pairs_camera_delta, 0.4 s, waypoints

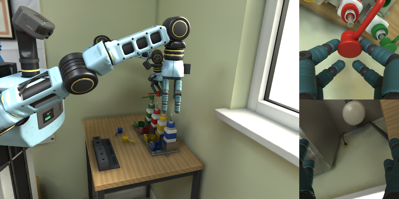R 66 6 706, -4 95 31, 7 -30 95, 112, tips 19 -66 131, 19 66 131, -19 66 131, -19 -66 131. L 66 -49 1354, 10 88 47, -76 -23 60, 24, tips 19 21 131, 19 -19 131, -19 -14 130, -19 13 130. Base. Camera 642, 4 -95 -31

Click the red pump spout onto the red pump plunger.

R: position x=+0 y=+0 z=+0 | L: position x=-4 y=+36 z=+10 rotation rx=-0.5 ry=+0.5 rz=+0.0 grip=-15 thumb thumb_x=+0 thumb_y=-2 thumb_z=+0 index index_x=+0 index_y=+3 index_z=-1 middle middle_x=+0 middle_y=-2 middle_z=+1 ring ring_x=+0 ring_y=+2 ring_z=+1 | base forward=+0 left=+0 turn_left=+0.0
